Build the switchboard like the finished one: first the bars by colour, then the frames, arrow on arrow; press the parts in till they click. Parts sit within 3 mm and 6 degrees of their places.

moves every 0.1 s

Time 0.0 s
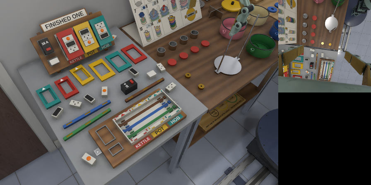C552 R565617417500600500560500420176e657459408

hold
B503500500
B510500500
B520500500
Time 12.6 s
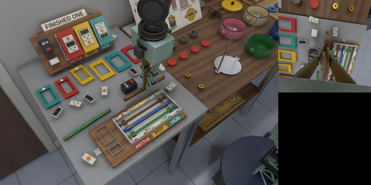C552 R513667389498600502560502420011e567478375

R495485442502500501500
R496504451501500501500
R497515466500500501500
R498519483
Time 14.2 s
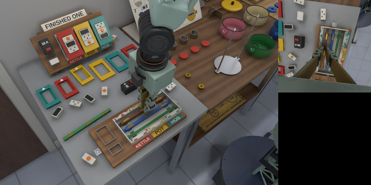C552 R511673368497600505560506420011e562481359

R500502501
R500503500
R501505499
hold
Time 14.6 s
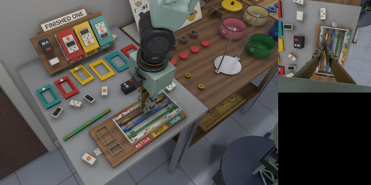C552 R511674368496600505560506420011e561481359

hold
R500501500
hold
R500500500
hold
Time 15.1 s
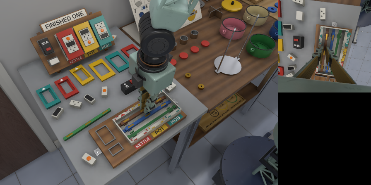C552 R511674368497600505560506420011e561482359

hold
hold
R500500500500500500510
R500500500500500500505
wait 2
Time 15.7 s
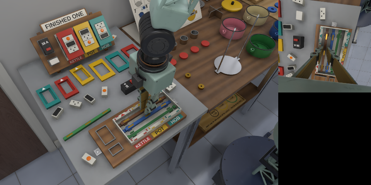C552 R511674368497600505560506420020e561482359

hold
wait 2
R500499500
R500498500
R500495500
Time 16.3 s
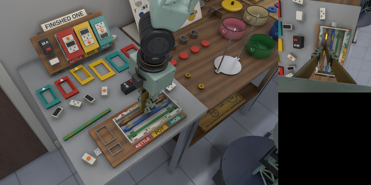C552 R511674368497600505560506420016e561481359

R500492500
R495486499
R488482497
R471483493499499499500
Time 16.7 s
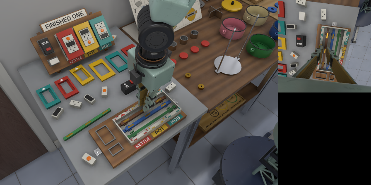C552 R509670367496600505560506420016e564478358

R452488488499498499503
R439496485498498498500
R436500483498498499500
R436504484498498500500
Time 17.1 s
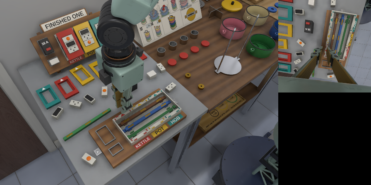C552 R486665362500600503562502422019e557486355

R438507484498498500500
R442511486
R449515487498499502500
R465516490
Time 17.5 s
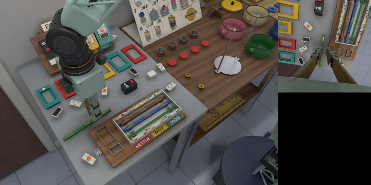C552 R463669356502600501564499423019e544501352

R481516496
R493511499
R498505500
hold
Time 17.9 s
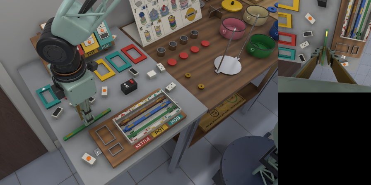C552 R457673355501600500564500423019e541506352

hold
R500508500
R500514500500499500500
R500516500
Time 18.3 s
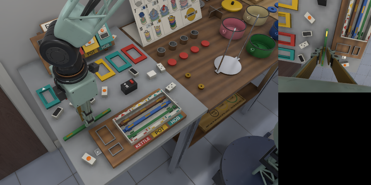C552 R457676355500600500564500423019e540507352

R500512500
R500506500
R500503500500500500481
R500500500
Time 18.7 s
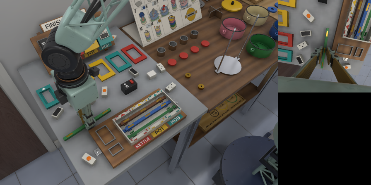C552 R457679355500600500565500424019e539510352

hold
hold
hold
hold
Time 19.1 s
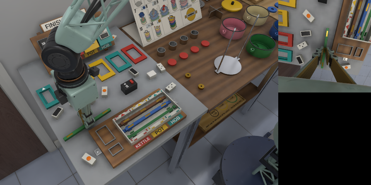C552 R457679355500600500565500424011e539510352

R501499500
R503489500
R509478500
R526470501499501500500
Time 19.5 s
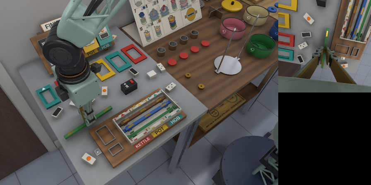C552 R460674355499600500565500424011e541506352

R544471501499502499500
R557476501499502498500
R561482501498502497500
R563489501498501495500
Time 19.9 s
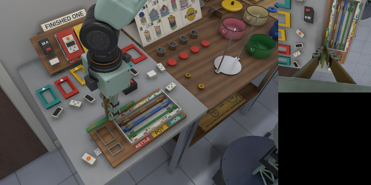C552 R483665355498600498562499422011e555488353

R564493501498501495500
R564497501498502495500
R562501501
R550509501499501496500
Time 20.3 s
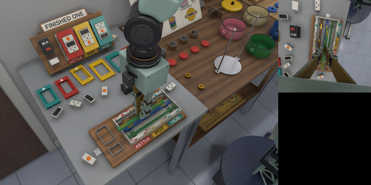C552 R509664355500600496560496420011e565477355

R535516501
R518518501
R506513500
R500507500
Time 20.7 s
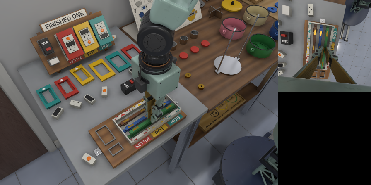C552 R516670355503600495560494420011e564478356

hold
hold
hold
R501502499499500500500
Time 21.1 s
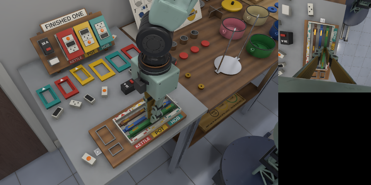C552 R516670355503600495560494420011e563479356

R501505500
R500506500
R500504500
R500502499500500501500
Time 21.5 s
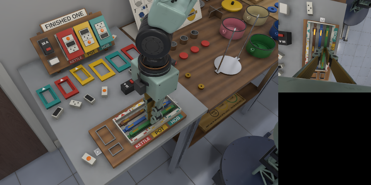C552 R516672355504600495560494420011e562480356

R501502499
hold
R501501499
R500503500
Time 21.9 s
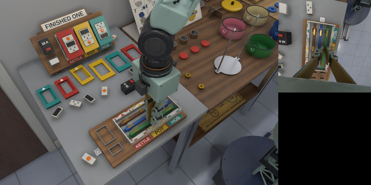C552 R516673355502600495560495420011e562480356

R499505501
hold
R499502500
hold
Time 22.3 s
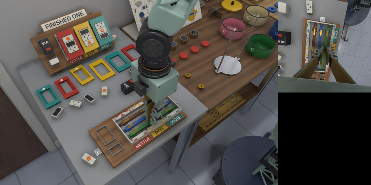C552 R516674355503600495560494420011e561481356

hold
R500500500500500500500
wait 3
R500500500500500500510
R500500500500500500505
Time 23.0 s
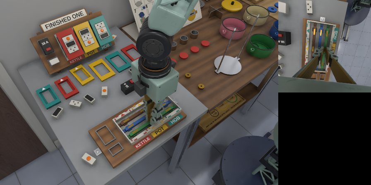C552 R516674355503600495560494420011e561481356

hold
hold
R500500500
R500499500
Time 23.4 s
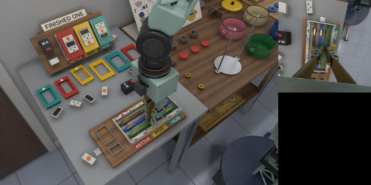C552 R516674356503600495560494420016e561481356

R500497500
R501494500
R499490501
R493485504500497500500
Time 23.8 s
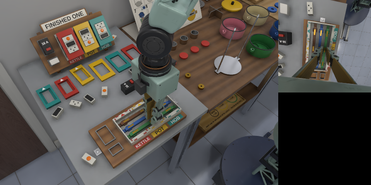C552 R516671356503600495560494420016e562480356

R480483509500491500500
R462486518500481500500
R448492525501473500540
R441497529501469501540
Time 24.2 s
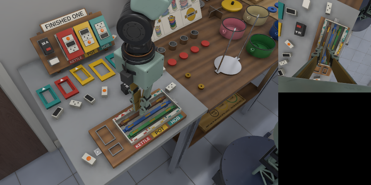C552 R502666362504600496578494437016e561481359

R441499529501468502540
R440501529501468503540
R441502528501468503538
R440503529501468503500
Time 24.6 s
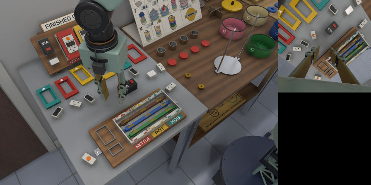C552 R478665374505600498598495479057e552493365

R440504529501468504500
R440505529501468504500
R441506529501468504500
R440508529500469504500
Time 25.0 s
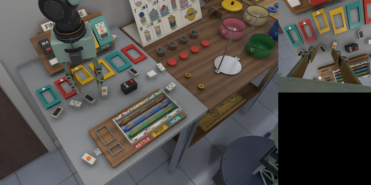C552 R453666387504600500597496525067e541509371

R443510527500472505500
R448512524500476505500
R458514520500482504500
R473515513501490503500
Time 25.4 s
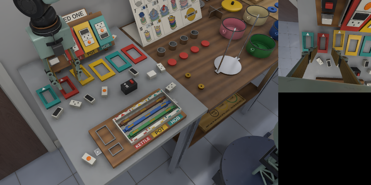C552 R433670397503600499582498557067e532529377

R487513506501496503500
R495507501
R498503501
hold
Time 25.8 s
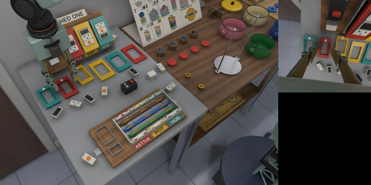C552 R429674398501600500580499560067e530533378

hold
R499508500500500501500
R499515499
R500517500500500501500
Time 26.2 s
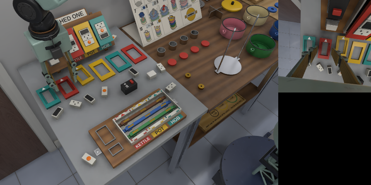C552 R429677398500600500580500560067e530534378

R500512500
R500505500
R500503500500500500460
R500501500500500500460
